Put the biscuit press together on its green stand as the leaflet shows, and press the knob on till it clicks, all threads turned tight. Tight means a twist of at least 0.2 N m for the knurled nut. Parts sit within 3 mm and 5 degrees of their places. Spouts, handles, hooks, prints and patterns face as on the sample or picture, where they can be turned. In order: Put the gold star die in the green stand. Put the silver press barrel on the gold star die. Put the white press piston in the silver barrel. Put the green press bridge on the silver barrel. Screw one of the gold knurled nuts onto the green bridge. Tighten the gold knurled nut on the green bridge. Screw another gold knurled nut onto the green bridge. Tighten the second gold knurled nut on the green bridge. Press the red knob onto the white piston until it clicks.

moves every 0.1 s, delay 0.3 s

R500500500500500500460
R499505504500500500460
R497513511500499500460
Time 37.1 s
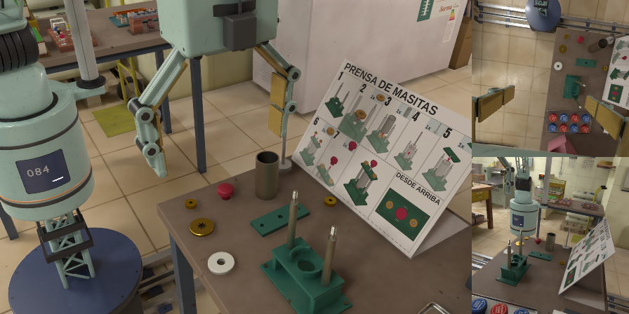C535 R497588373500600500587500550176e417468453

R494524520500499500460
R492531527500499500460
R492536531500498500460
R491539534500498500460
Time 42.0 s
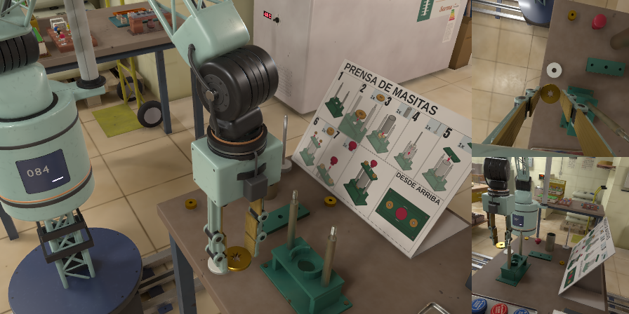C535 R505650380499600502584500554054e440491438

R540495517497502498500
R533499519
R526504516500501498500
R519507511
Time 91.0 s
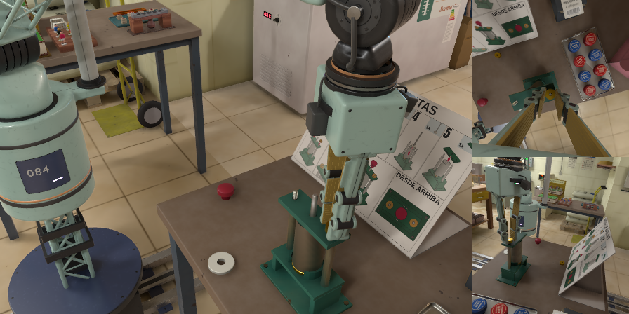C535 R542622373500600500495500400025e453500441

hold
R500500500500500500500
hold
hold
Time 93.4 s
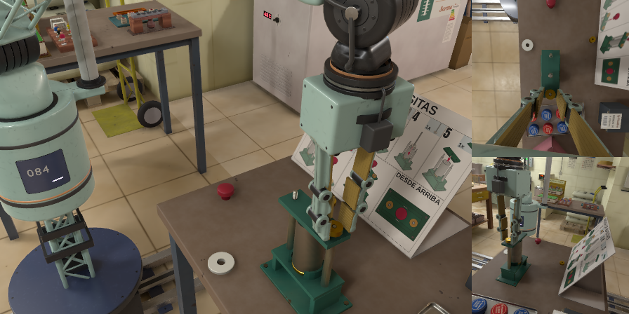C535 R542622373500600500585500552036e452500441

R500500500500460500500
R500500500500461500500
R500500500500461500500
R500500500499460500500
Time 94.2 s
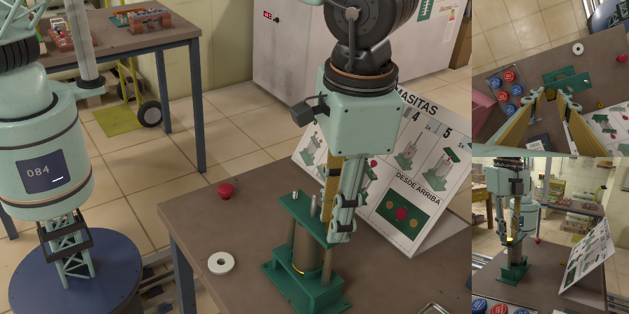C535 R542622373500600500479500598036e452500442

R500499501500461500500
R500500500500460500500
R500500500500460500500
R500500500500460500500
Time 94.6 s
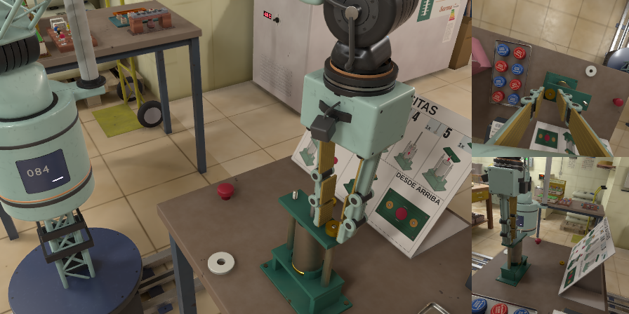C535 R542622373500600500427500568036e452500441

R500501500500460500500
R500500500500461500500
R500500500500461500500
R500500500500466500484
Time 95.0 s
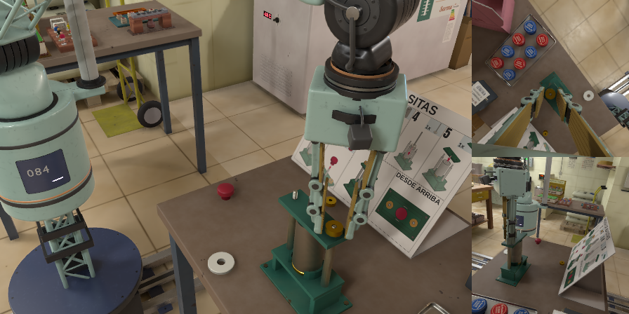C535 R542622373500600500401500512036e452500441

R500500500500480500500
R500500500500493500500
hold
hold
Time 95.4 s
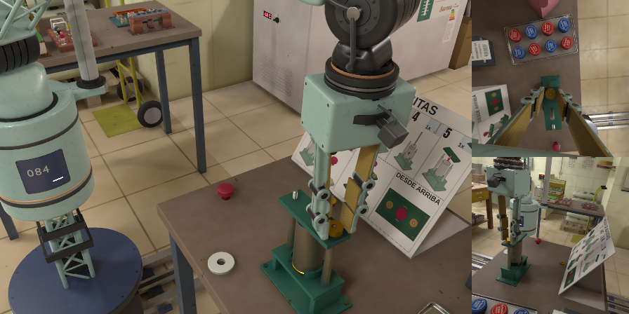C535 R542622373500600500406500466033e453500441

hold
hold
R500500500500517500500
R500500500500534500500
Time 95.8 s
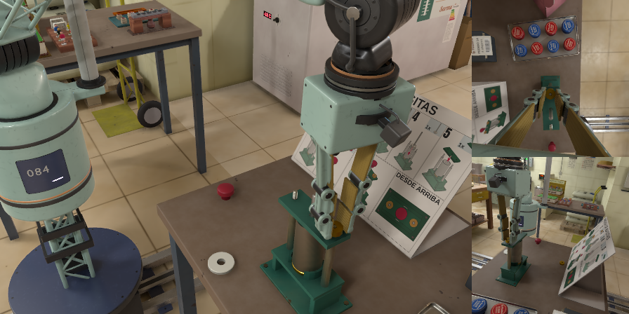C535 R542622373500600500406500465025e452500441

R500500500500540500500
R500500500500540500500
R500500500500540500500
R500500500500540500500
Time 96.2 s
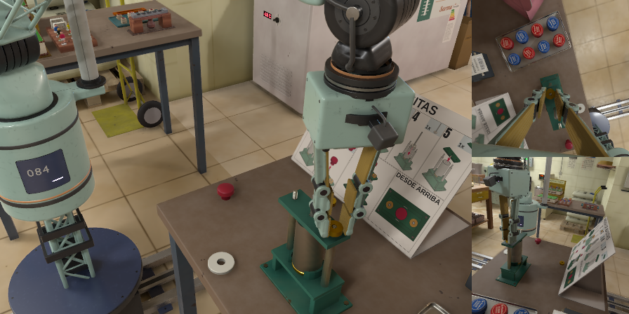C535 R542622373500600500400500505025e452500441

R500500500500540500500
R500500500500540500500
R500500500500540500500
R500500500500540500500
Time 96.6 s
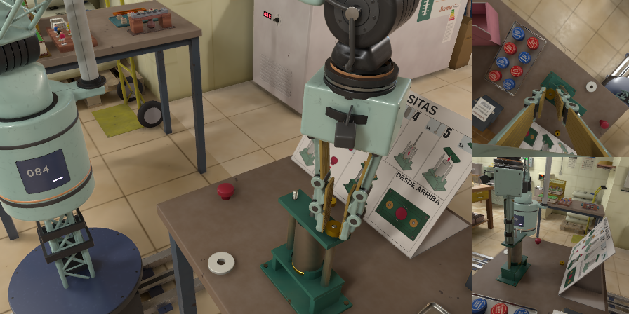C535 R542622373500600500422500562025e452500441

R500500500500540500500
R499500500500540500500
R499500500500540500500
R499500500500540500500
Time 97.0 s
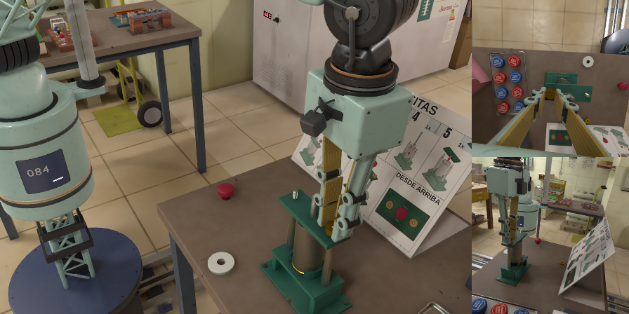C535 R542622373500600500472500596025e452500441

R499500500500540500500
R500500501500540500500
R500500501500540500500
R499500501501540500500
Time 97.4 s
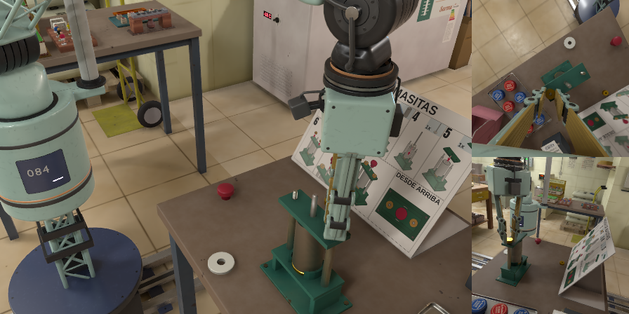C535 R542622373500600500533500594025e452500442

R499500500501540500500
R499500501500540500500
R500500501500540500500
R500500501501540500500
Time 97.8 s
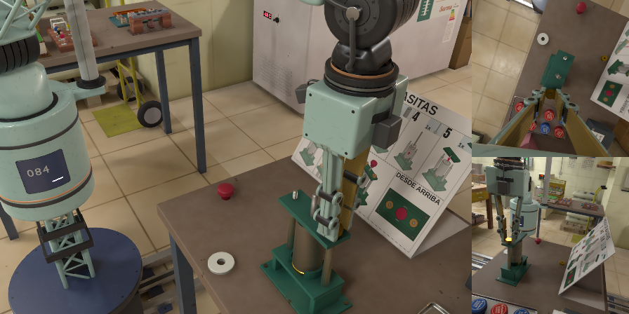C535 R542622373500600500582500558025e452500441

R500500501500540500500
R500500501500540500500
R500500501501540500500
R500500501500540500500
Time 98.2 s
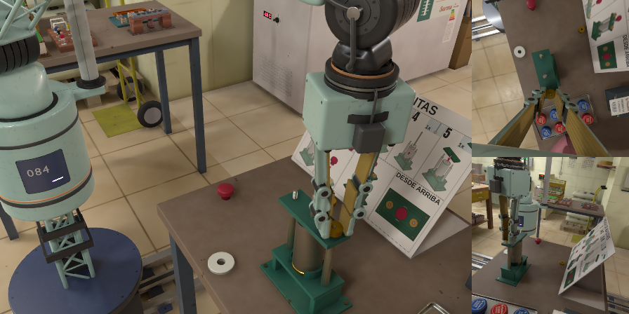C535 R542622373500600500600500500025e453500442

R500500501500540500500
R500500501500540499500
R500500501500540499500
R500500501500540500500
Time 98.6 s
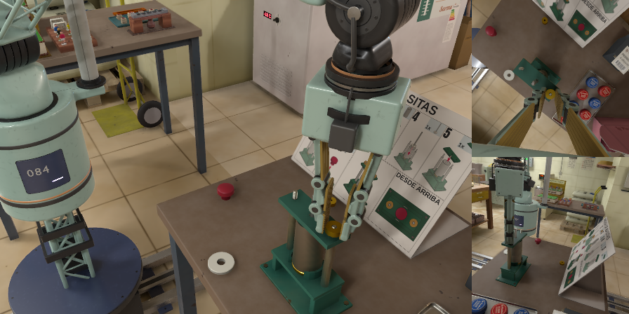C535 R541622373500600500581500442025e453500441

R500500501500540499500
R500500501500540499500
R500500500500540500500
R500500500500540500500
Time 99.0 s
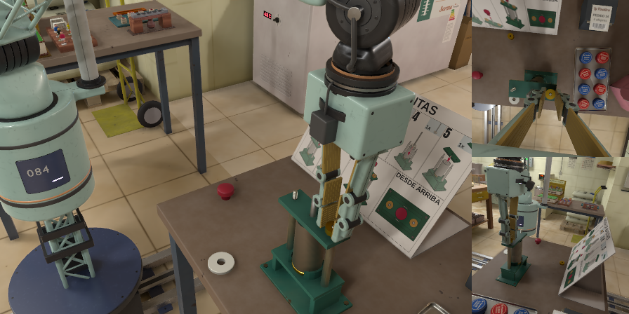C535 R541622373500600500533500405025e453500441

R500500500500540500500
R501500501500533500510
R501500500500517500500
R500500500500505500500
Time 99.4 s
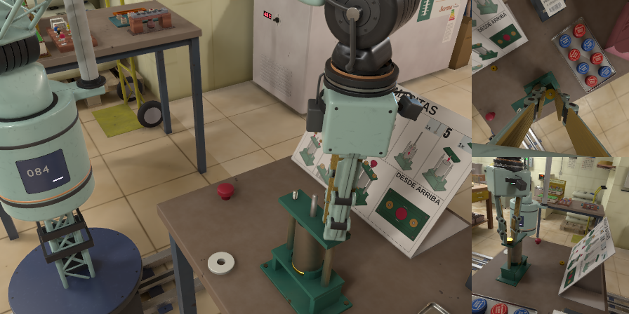C535 R541622373500600500472500404025e453500441

hold
R500500500
hold
hold
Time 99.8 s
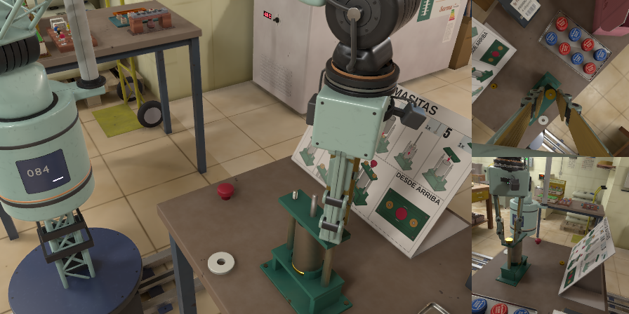C535 R541622373500600500457500410036e453500441

hold
R500500500500483500500
R500500500500466500500
R500500500500460500500
R500500500500459500500
R500500500500460500500
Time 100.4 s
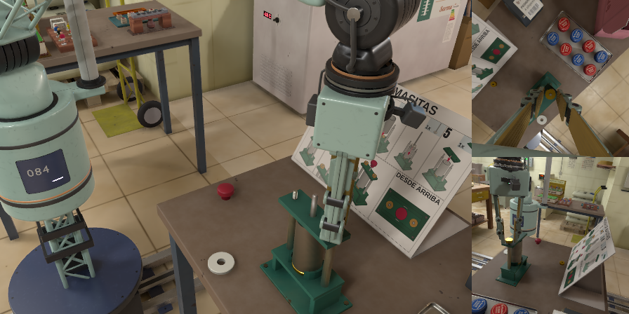C535 R542622373500600500474500404036e453500441

R500500500500460500500
R500500500500460500500
R500500500500460500500
R500500500500460500500
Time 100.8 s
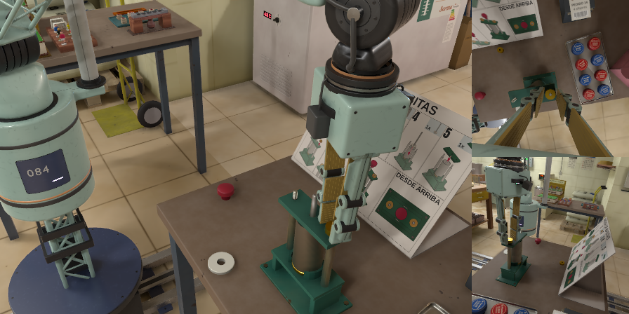C535 R542622373500600500535500406036e453500441

R500500500500460500500
R500500500500460500500
R500499500500460500500
R500500500500461500500
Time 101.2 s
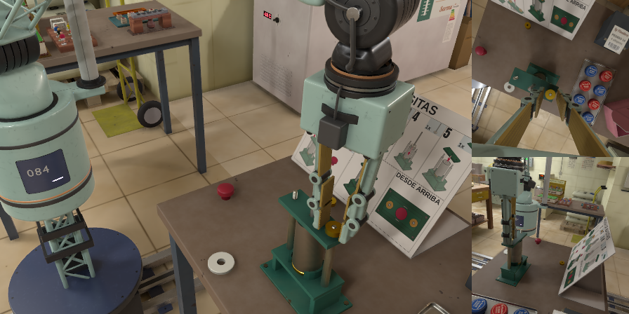C535 R542622373500600500583500444036e453500441

R500500500500461500500
R500500500500460500500
R500500500500460500500
R500500500500460500500
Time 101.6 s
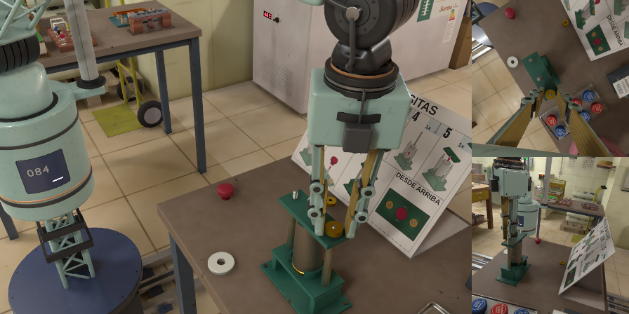C535 R542622373500600500600500502036e452500441

R500500500500460500500
R500500500500460500500
R500500500500460500500
R500500500500460500500
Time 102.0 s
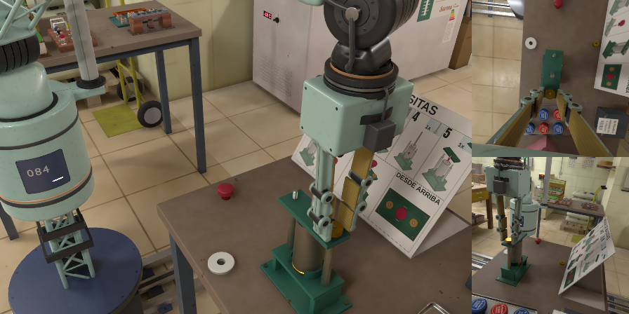C535 R542622373500600500580500560036e452500441

R500500500500460500500
R500500500500461500500
R500500500500460500500
R500500500499460500500
